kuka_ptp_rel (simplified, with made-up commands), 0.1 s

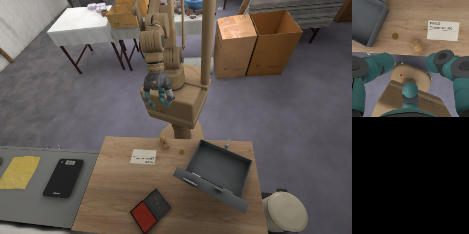R joints -18 -30 102 2 60 116, 366 119 1256, 46 19 -87, -9 -96 -26, 44, tips 0 -32 119, 28 16 118, -28 16 118. Torso joints 201. Camera 715 391 1760, -49 -30 -82, -39 92 -10

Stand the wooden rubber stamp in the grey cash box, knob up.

PTP_REL {A1 0.92, A2 0.81, A3 0.54, A4 -0.34, A5 0.72, A6 0.35}
GRIP(39.7)
SET_thumb({thumb_x 0.0, thumb_y -6.0, thumb_z 3.1})
SET_index({index_x 9.0, index_y 5.6, index_z 4.1})
SET_middle({middle_x -9.0, middle_y 5.6, middle_z 4.1})
